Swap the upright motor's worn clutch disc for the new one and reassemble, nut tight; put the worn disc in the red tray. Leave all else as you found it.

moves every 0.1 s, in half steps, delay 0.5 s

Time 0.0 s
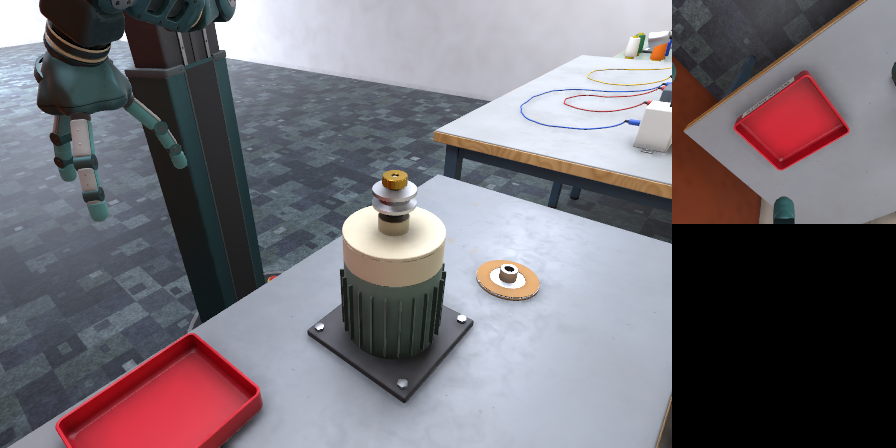C532 R427555372500600500595500468148t500416653i573542653m427542653e449505432

hold
R504498500500508500500t500506500i495497500m505497500
R509496499500520500500t500512500i490494500m510494500
R519494486494526500500t500511500i490494500m510494500
R525492467487526501500t500509500i491495500m509495500
R534488451478528500500t500506500i491495500m509495500
R544486441472530499500t500505500i491495500m509495500
R559484436470534494500t500505500i491495500m509495500
R571482434468540489500t500507500i491495500m509495500
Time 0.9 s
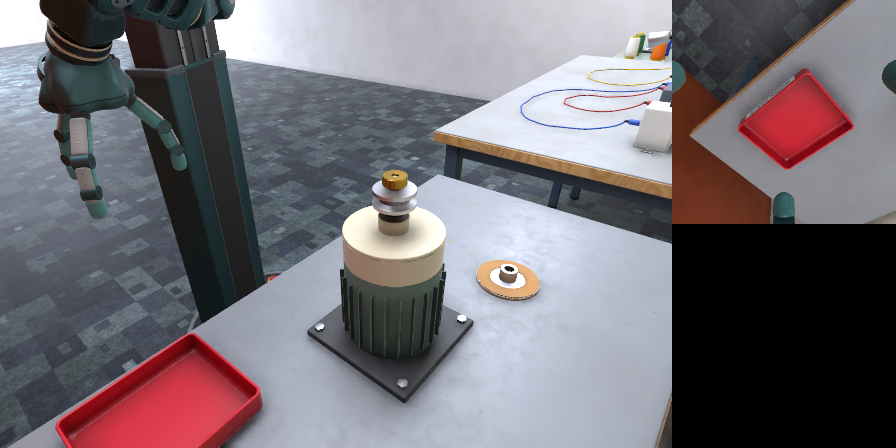C532 R428555372500600500591500460135t500424653i565538653m435538653e449505431

R586480434467550480500t500508500i491495500m509495500
R597482439466558473500t500508500i490494500m510494500
R610480449472568464500t500508500i490494500m510494500
R618480463479576457500t500508500i491495500m509495500
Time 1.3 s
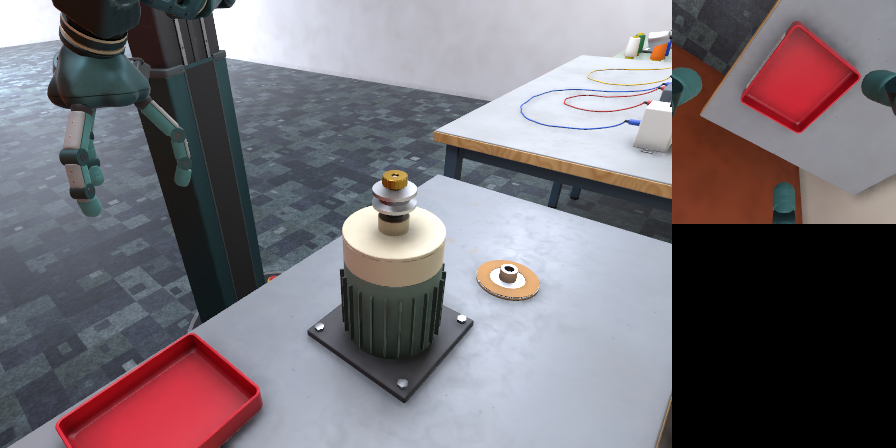C532 R436553361499599483581491442113t500433653i555532653m445532653e452500427

R620480483492582453500t500508500i496497500m504497500
R620482503504586454500t500508500i497498500m503498500
R616482523518582458500
R607484539526576463500t500510498i485491496m515491496
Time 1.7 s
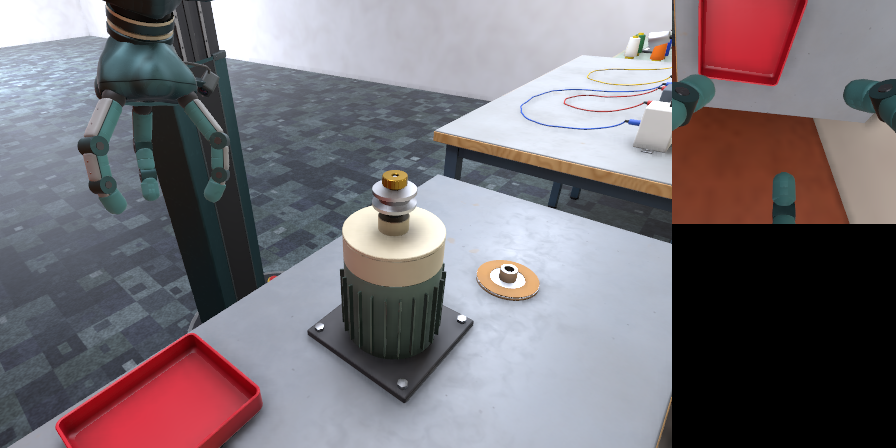C532 R455549347503592461552465422090t500442653i544526653m456526653e458495422

R595488553531568472500t500502500i499499500m501499500
R583490561536558481500t500506499i494497499m506497499
R569492564535550489500t500500501i507504501m493504501
R556494563534542497500t500501500
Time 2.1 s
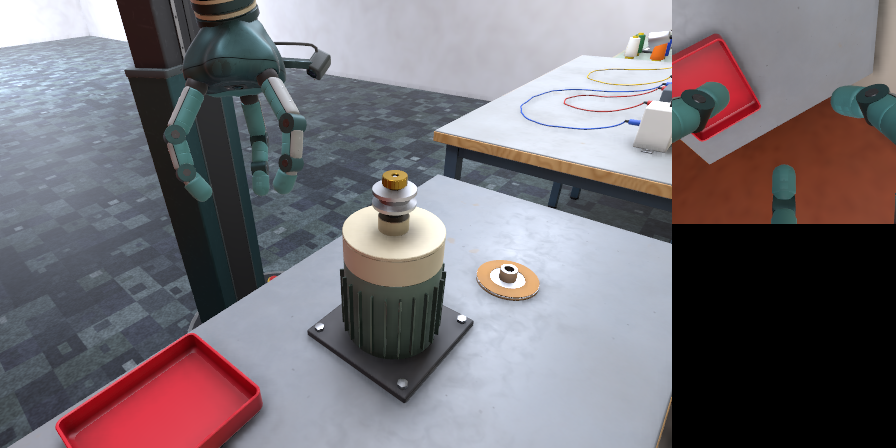C532 R480545345505589455488456411074t500452653i538522653m462522653e464491420

R546498561532536502500
R538498555527532507500
R536500539518530508500
R540502519509534504500
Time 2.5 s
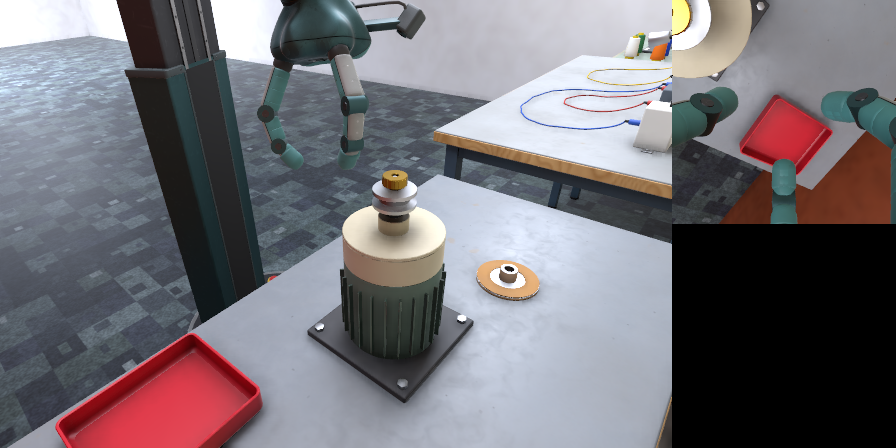C532 R499542356504597475442482421061t500458652i532518652m468518652e470490420

R539504505502532501500
R535504499500524500500
R525502497500514500500
R516500498
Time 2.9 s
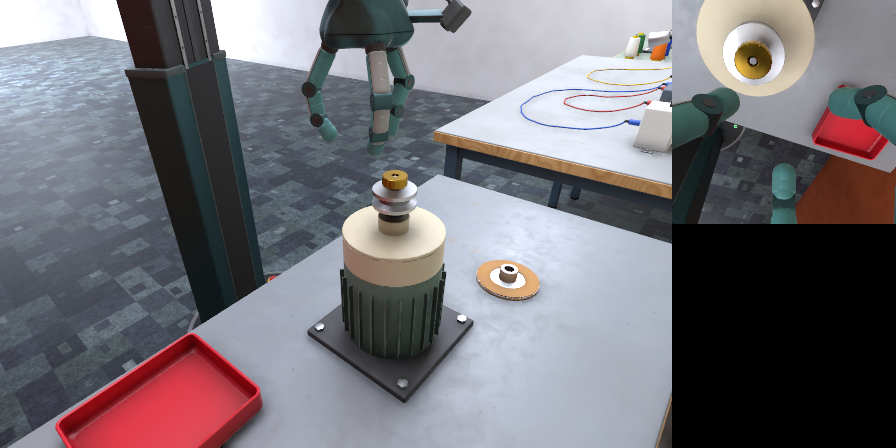C532 R508542369497600495423494436068t500458652i537521652m463521652e475491422

R506502500
R503502499498500499500
R500500500
hold
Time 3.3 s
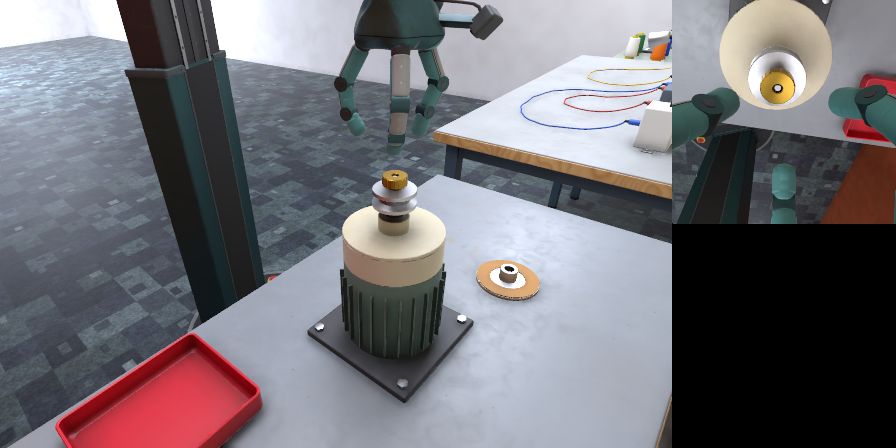C532 R515542370495600498413495451068t500458652i537521652m463521652e479491424

hold
R500504500499508502500t500505500i495497500m505497500
R499512502498520504500i492495500m508495500
R499522502497532507500t500505500i496498500m504498500
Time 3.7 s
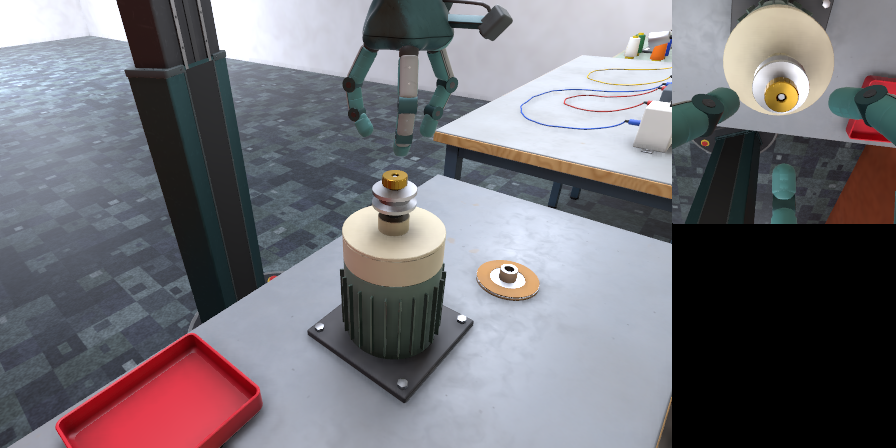C532 R517543370495600497412495454068t500458652i537521652m463521652e480490424

R499532502496544514500t500505500i496498500m504498500
R502540501496556516500t500505500i497498500m503498500
R503544499496566514500t500505499i493496499m507496499
R501540498500584511500t500516495i479488492m521488492
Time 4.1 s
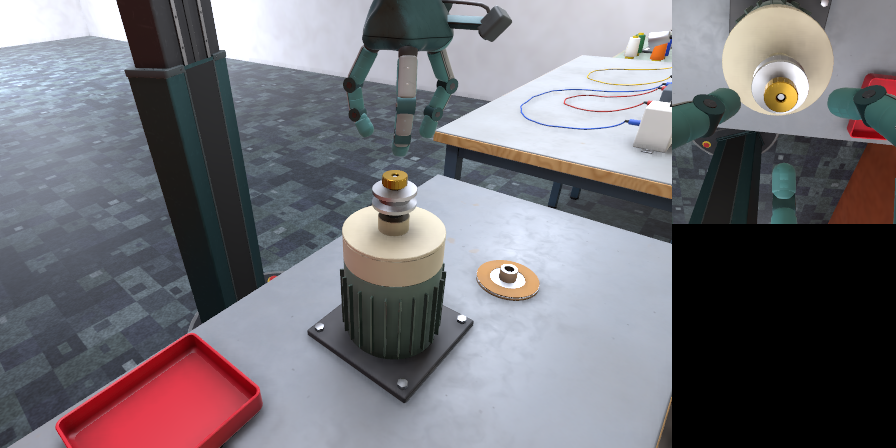C532 R517543370494600497410494457064t500460652i535520652m465520652e480491424

R501534498501602507500t500505499i495497499m505497499
R499522497501608503500t500497502i505503502m495503502
R499512497498606499500t500491503
R501504498498578499500
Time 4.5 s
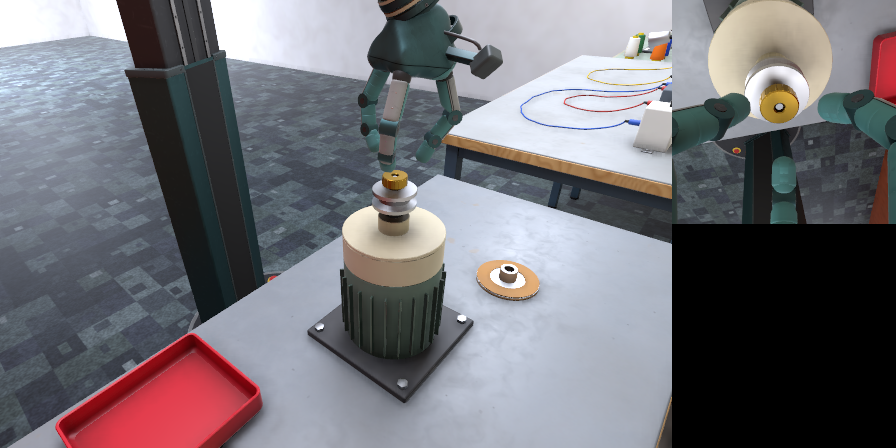C532 R517550370485599499402485490051t500466652i529517652m471517652e481495428

R502502501500538500500t500498500
R502500501
hold
Ri499500500m501500500
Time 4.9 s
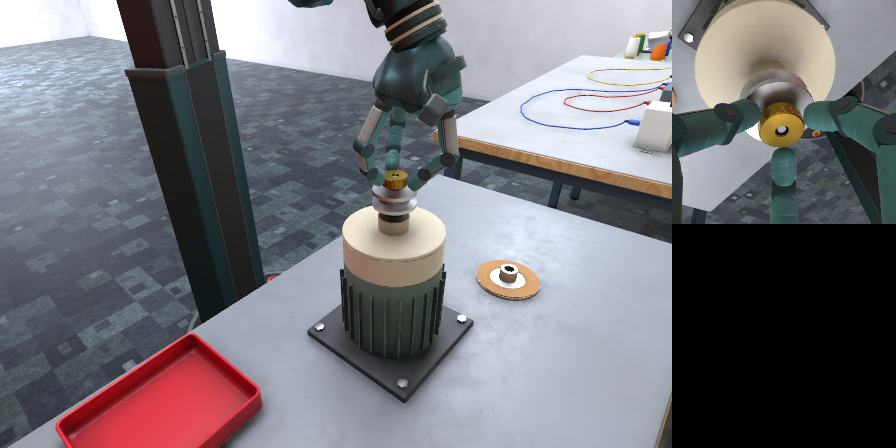C532 R517556370484598512420480556039t500471652i523514651m477514651e483498431

R499500502500498500500t500506500i494497500m506497500
Rt500512500i490494500m510494500
R500500500498496499500t500512500i489494500m511494500
R500498500499494502500t500501500
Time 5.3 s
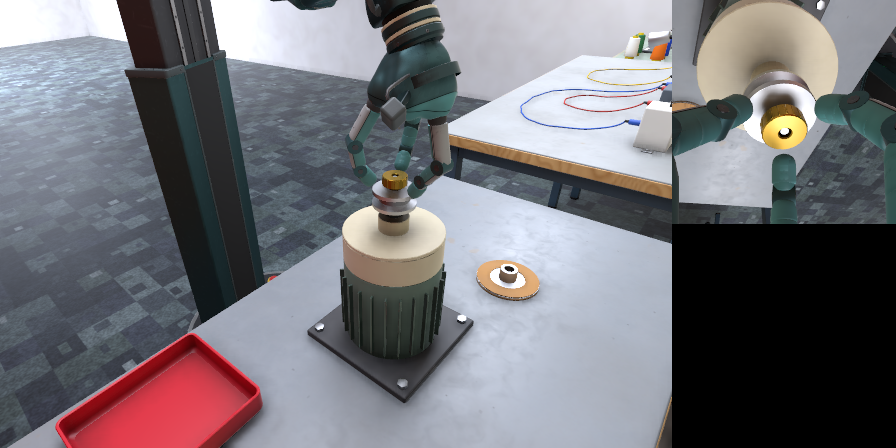C532 R517557370488598515437480575049t500467652i528516653m472516653e483499433

R497500503499490502500t500508496i491495495m509495495
R498500504500484500500t500520489i477487485m522487485
R499500502500456500500t500532482i466480472m533481473
R498500504502414501500t500534480i464479470m534480472
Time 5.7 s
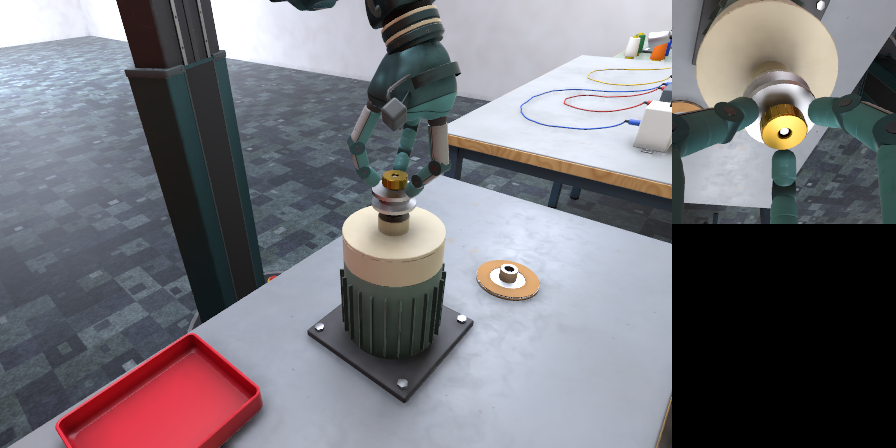C532 R517557370488598515436481575036t500472653i522513653m478513653e483500433

R497498503501386503500t500532481m532481474
R493496501501376503500t500531483i462478469
R494496500500374500500i462478470m530483477
R494498498502372501500i462477470m529483478
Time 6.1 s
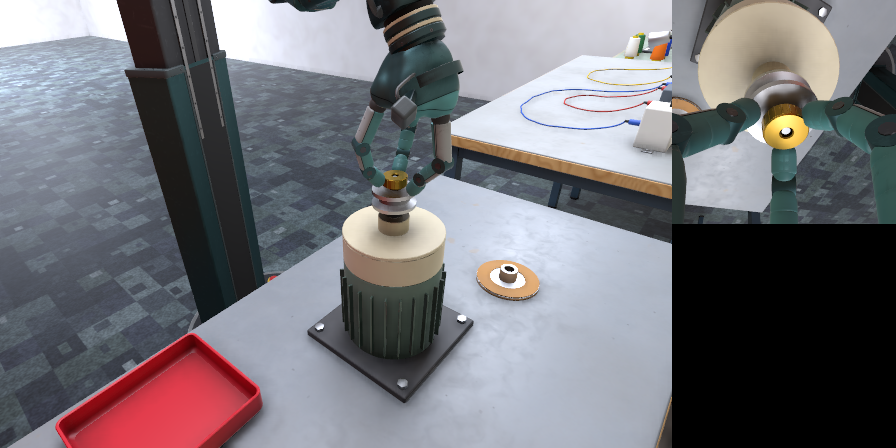C532 R517557370486598513429481568030t500473652i520512652m482510651e483500433

R495498496501374503500i462477468
R495496496498374504500i462477468
R498496495498374504500i462477469m530483477
R498498495499374502500i462477469m530483477
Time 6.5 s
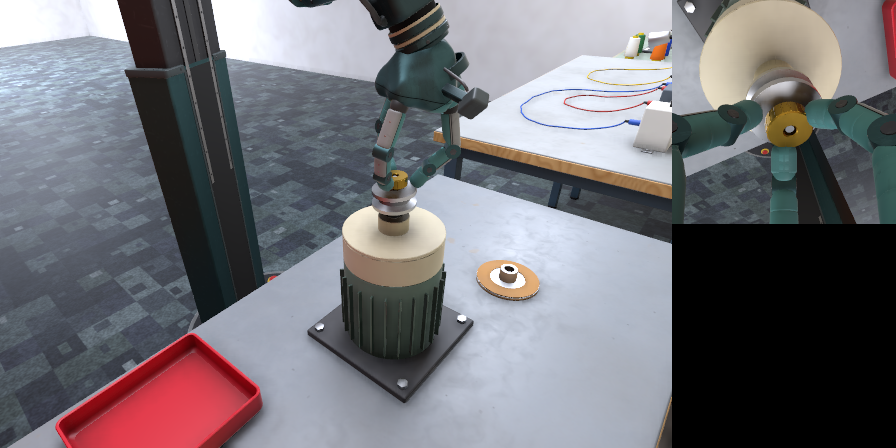C532 R518557371481598499402481499029t500474651i521512653m484509650e483498431

R499496493499374502500i463477469m530483477
R500496494497374501500i463477468
R502498494496374500500i463476468
R502498494496374500500i463476469
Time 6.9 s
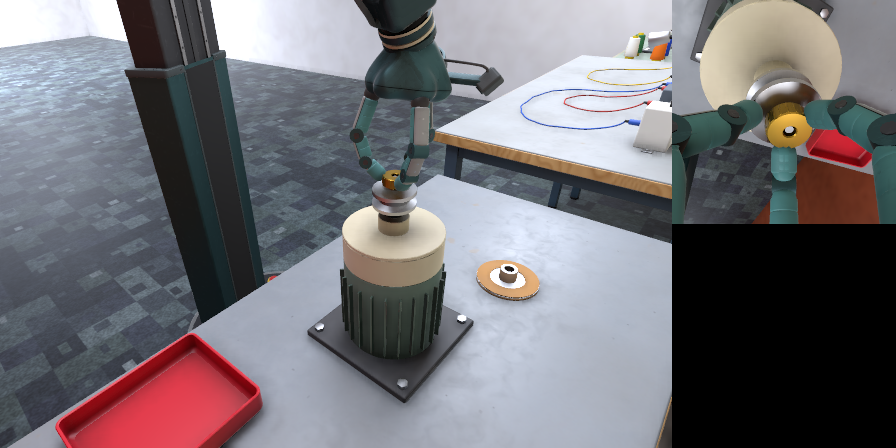C532 R517557371487598486431481430029t500475651i521512652m484509650e484491426

R504496495496374500500i463476469m530484478
R503498497497374501500i463476468m530484477
R505498498498374499500i463476468m530484478
R505498498499374497500i463476468m531483477
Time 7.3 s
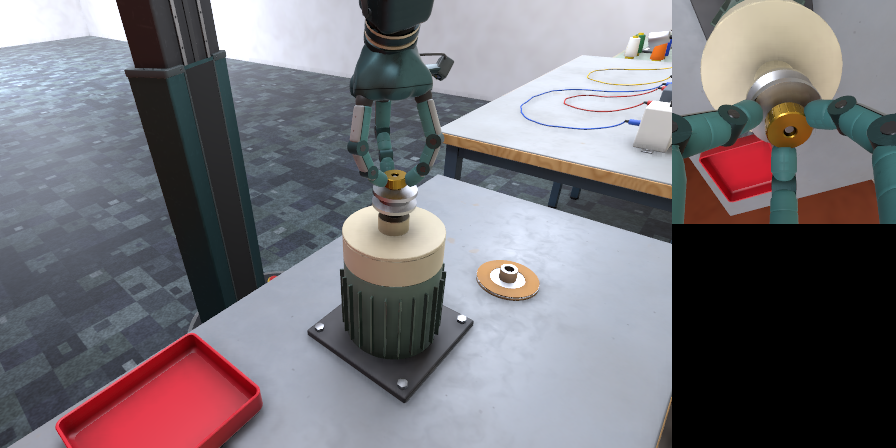C532 R516557370505598482521482404029t500475651i521512652m484509650e488480421

R506498500499374497500i463476468m531483477
R506498502499374497500t501531483i463476468m531484477
R506498502499374497500t501531483i463476468m531484477
R505498504499372497500i464476468m531484477
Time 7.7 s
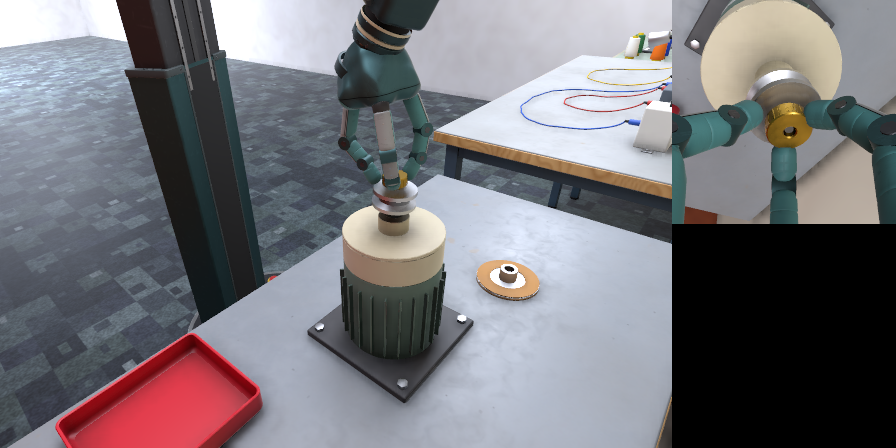C532 R516557370516598490582482446029t500475651i521512652m484509650e491481423

R502498505502374496500i463475468m531484477
R502498505503374497500t501531482i464476468m531484477
R502498505503374499500t501531482i464476468m531484477
R501498507501374498500t501531483i464475468m531484478
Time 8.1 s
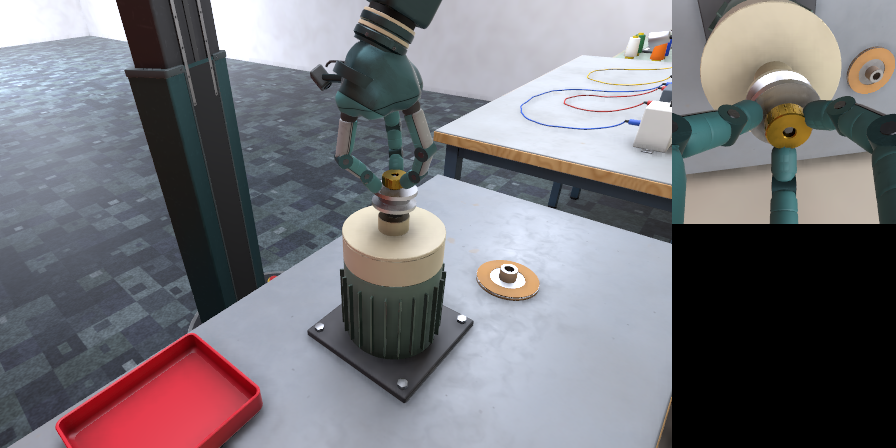C532 R516557369517598508590482539029t500475651i520512652m483510650e490489428

R500498506501406498500t501531483i464475468m531484478
R497498503503454499500t501531482i463475467m530484478
R495496502504486500500t501531482i464475467m530484478
Rt501531482i463475467m530484478
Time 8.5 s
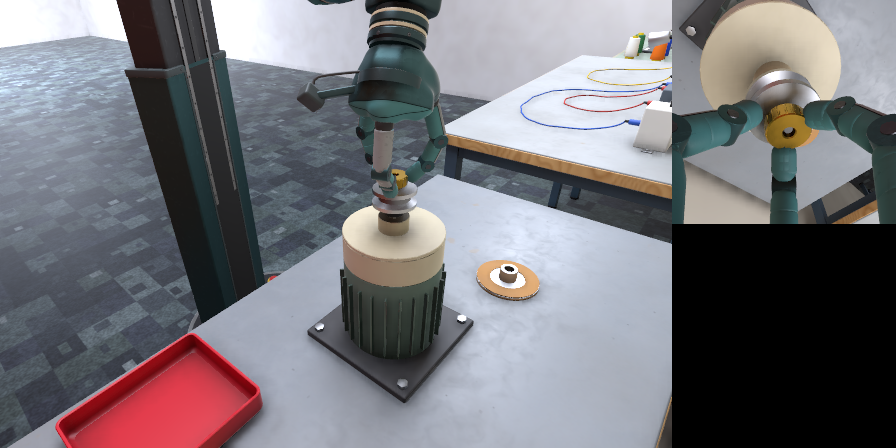C532 R517557369504598518527481595029t500475651i520512652m483510650e487497433

Rt501531482i464475467m530484478
Rt501531482i464475467m530484478
Rt501531482i464475467m530484478
Rt501531482i464475467m530484478
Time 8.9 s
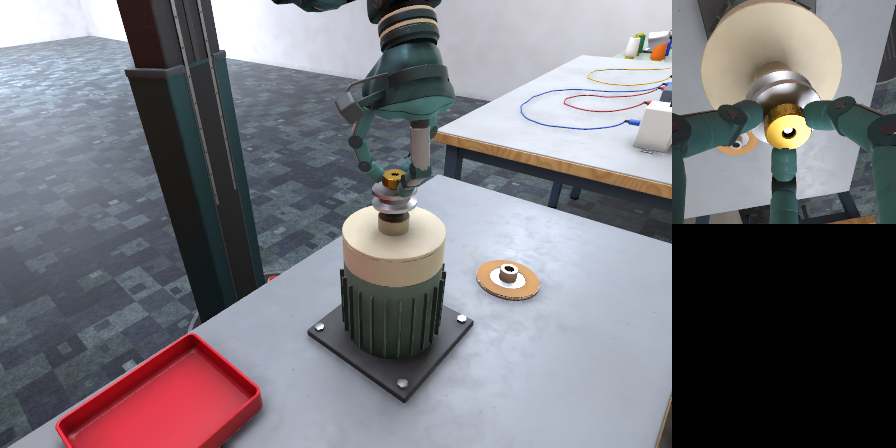C532 R518557369495598517475482595029t500475651i520512652m483510650e484500434

Rt501531482i464475467m530484478
Rt501531482i464475467m530484478
Rt501531482i464475467m530484479
Rt501531482i464475467m530484479
Rt501531482i464475467m530484479
R497498501500500500500t501531482i463475467m530484479
Rt501531482i463474466m530484479
Rt501531482i463474466m530485479
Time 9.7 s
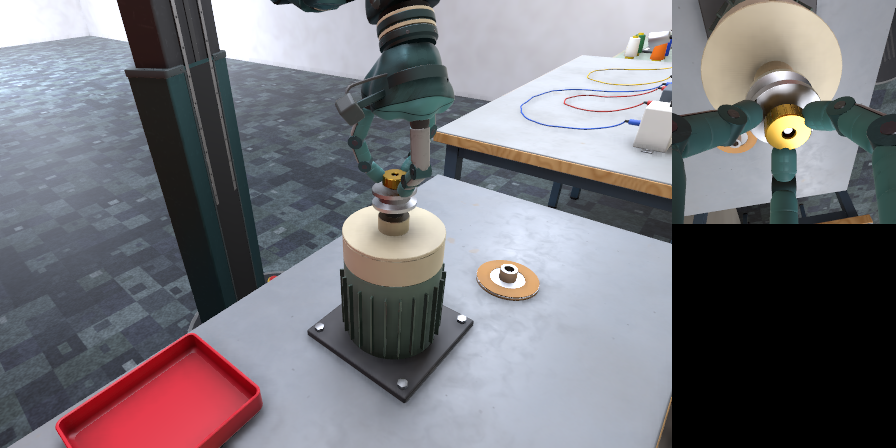C532 R517557369496598517474482595029t500475651i520512651m483510650e484500434

Rt501531482i463474466m530485479
Rt501531482i463474466m530485479
R500500500500500500500t501531483i463474467m530485480
Rt501531483i464474467m530485480
Rt501531483i464475468m529485480
Rt501531482i463474466m529485480
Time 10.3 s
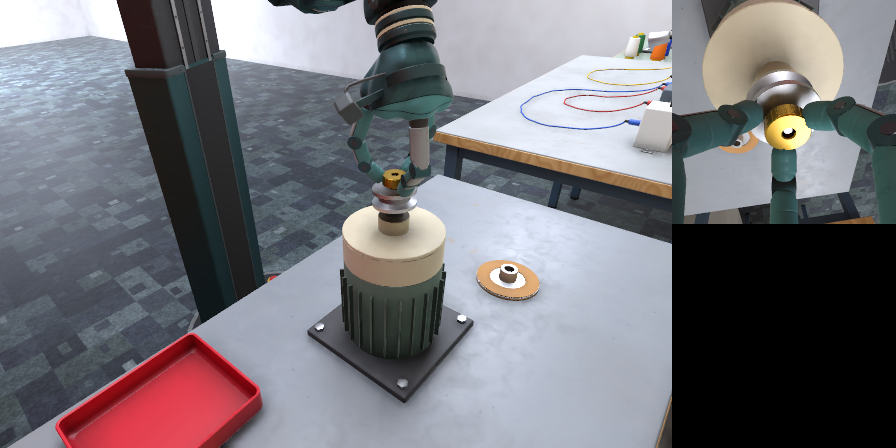C532 R517557369497599516474484595029t500475651i520512651m483510650e484501435

R500500500500500500500t501531482i464474466m529485480
Rt501531482i464474467m529485480
Rt501531482i465475468m529485480
Rt501531483i465475469m529485481
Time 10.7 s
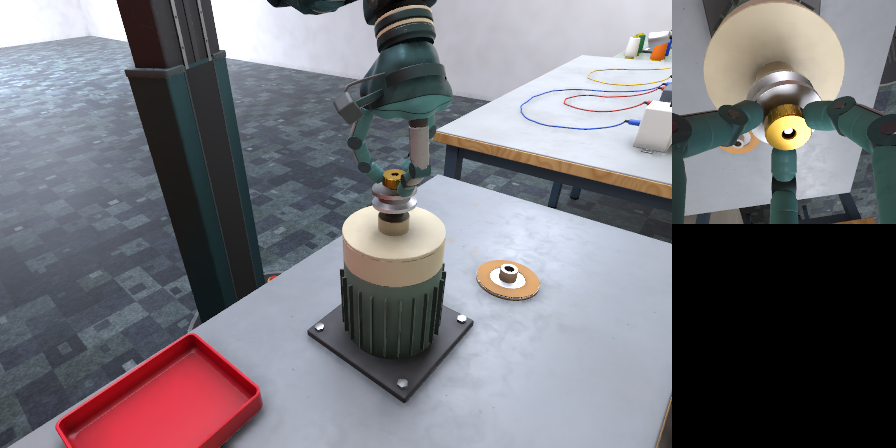C532 R518557369497599515474484595029t500475651i520512651m483510650e483502435

Rt501523489i473481481m521489488
R497498501505500504500t500507497i491493496m507497497
R495496502508502506500t500499500i500500501m499500500
R495498502507504505500t500499500i501500500
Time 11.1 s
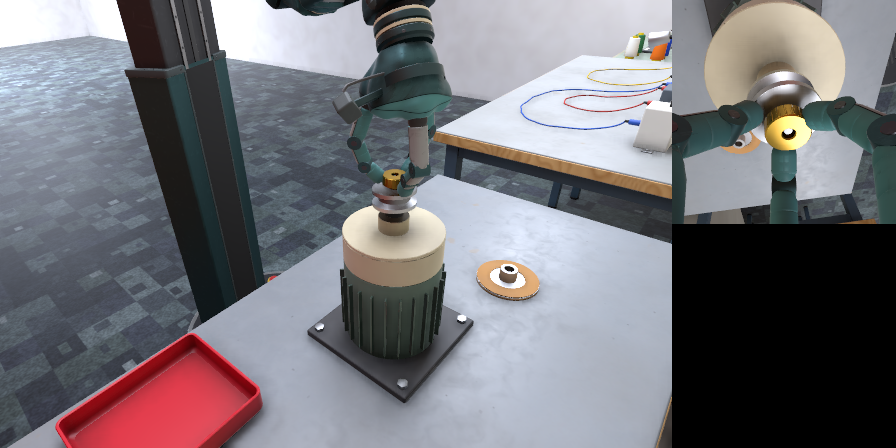C532 R517557369498599515475485596028t500475651i520511651m483510650e483502436

R495498502504516502500
R497498503502558501500
R497498503502600501500
R497500501500620500500t500501500
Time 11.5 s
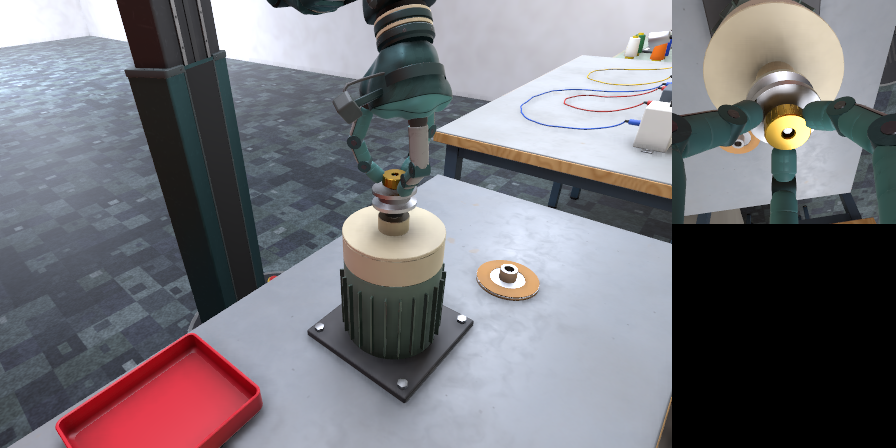C532 R517557369497599516475484595030t500474651i520512652m482510651e483502435

R498500499500624500500t500502500m502499499
R498500499500624500500
R498500499499624502500m503498499
R499500502500624500500
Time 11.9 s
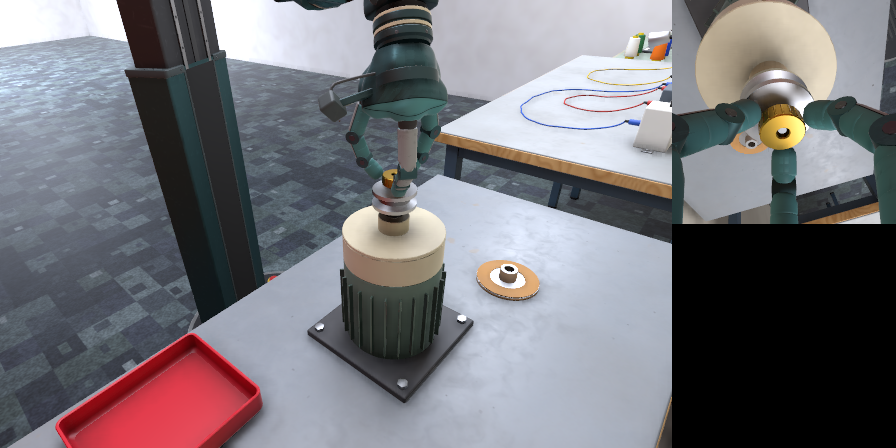C532 R517556370499598519493481598032t500473651i521512652m480511651e485500434

R498498504500626500500
R498498504500626500500m503498499
R498500504502624501500
R498500504502624501500m504498498
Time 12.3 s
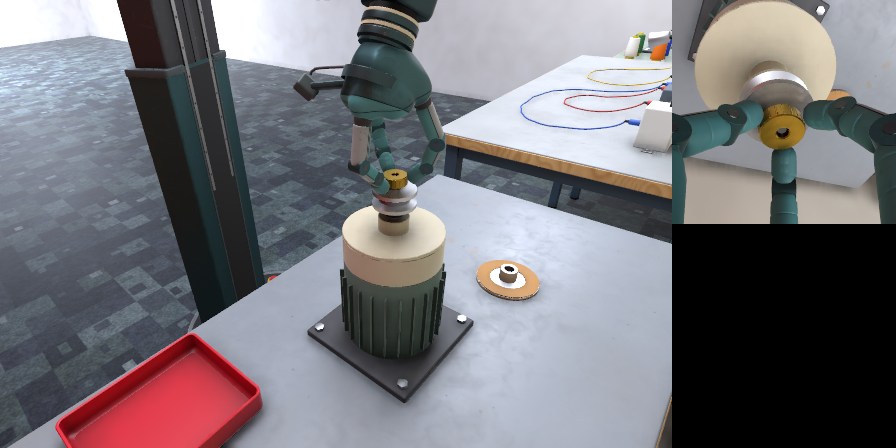C532 R517556370516598512577480560031t500475651i521512652m480511651e488495431

R501498503500624500500
R501498503500624500500m504497498
R501498503500624500500
R501498503500626500500
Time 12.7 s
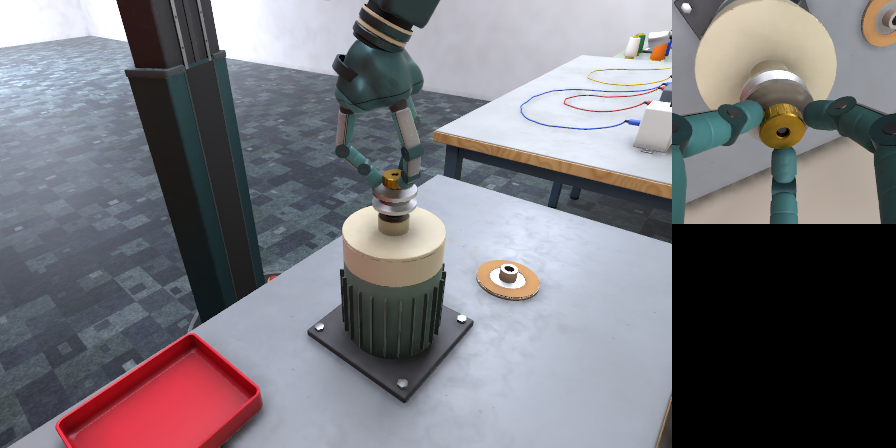C532 R517556370519598495595480477031t500475652i521512652m481511651e490487426

R504500502501626498500m504497498
R504500502501626498500
R504500500500624500500
R504500500500624500500
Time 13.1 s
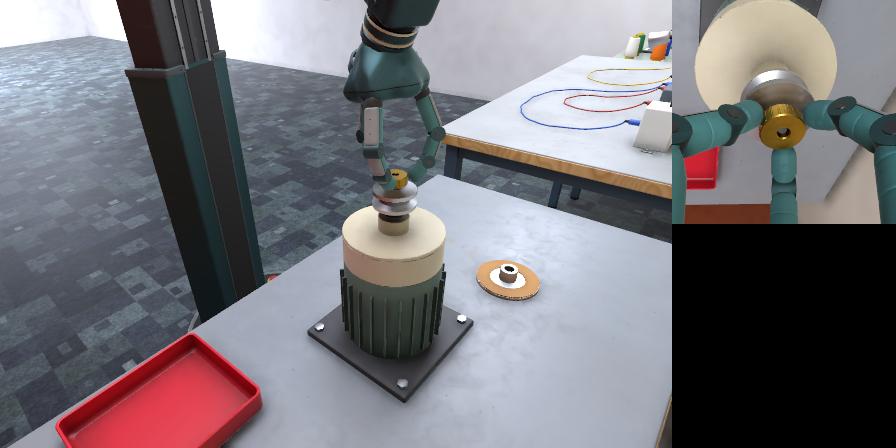C532 R517556370508598482542480412031t500475652i521512652m481511651e490479421

R503500499498626499500
R503500499498624499500
R503500497498624499500
R502500496498624499500t500501499
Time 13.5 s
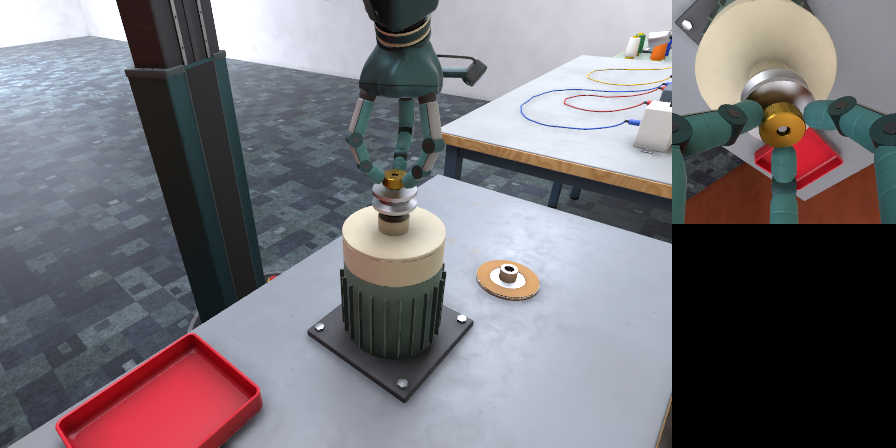C532 R517556370493598482467480408030t500475652i521512652m482511651e487484423

R502502496498626499500
R500502496500624500500
R500500496498612499500m505497498
R502500496498570499500
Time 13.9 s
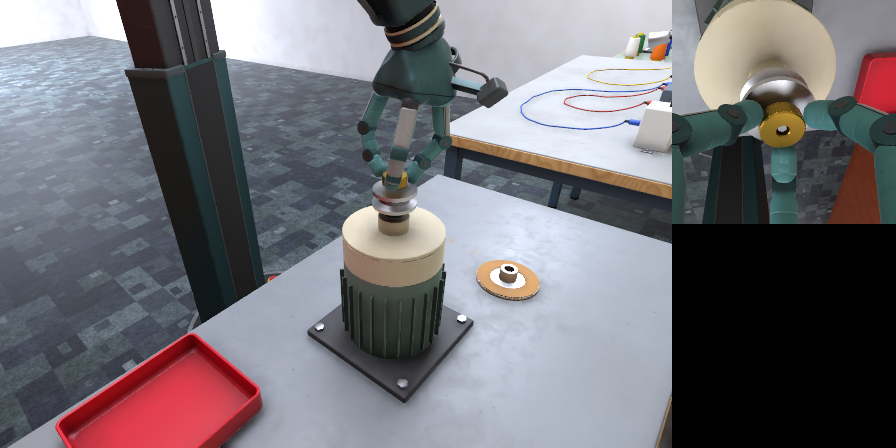C532 R517556370481598494408480468030t500475652i521512652m482511651e483494428

R501502498498528499500m505497498
hold
hold
R501500498502498501500t500500502i499499501m499501501
